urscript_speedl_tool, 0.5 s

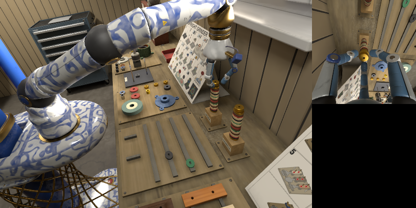R 158 347 543, -1 100 1, -98 -1 22, 33, tips 0 -24 147, 21 12 147, -21 13 147. Base. Camera 532, -9 61 79, 99 14 0

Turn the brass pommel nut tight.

speedl(in_tool([-0.001, 0.000, 0.001, -0.01, 0.00, -0.47]), a=5)
rq_move(196)
set_thumb([0.000, 0.000, 0.000])
set_index([0.000, 0.000, 0.000])
set_middle([0.000, 0.000, 0.000])
set_base([0.000, 0.000, 0.000])
